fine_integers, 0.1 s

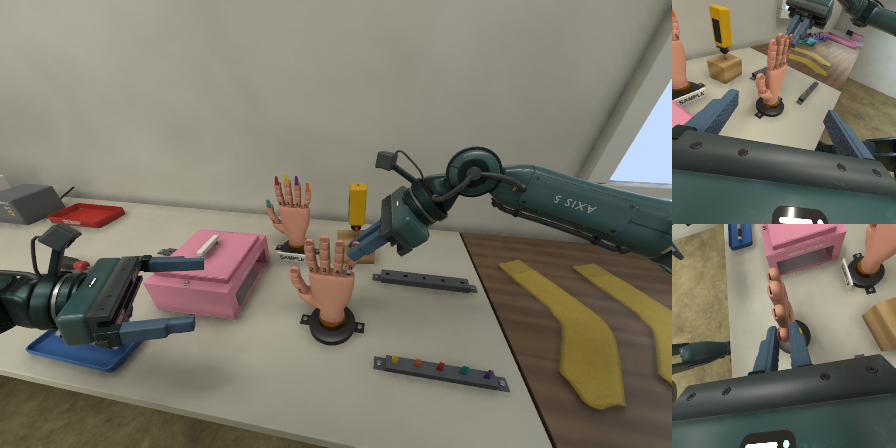R 460 -39 211, 12 69 -71, 98 -18 0, 14. L 381 209 199, 31 -93 -22, -95 -31 0, 110. Base. Camera 119 -1 476, 85 -1 -53, -1 -100 0
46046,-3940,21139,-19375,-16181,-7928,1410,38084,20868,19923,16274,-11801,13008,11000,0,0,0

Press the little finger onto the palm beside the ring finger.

46056,-3988,20295,-19338,-16068,-7908,39,38073,20862,19927,16273,-11802,13008,11000,1,-2,-1
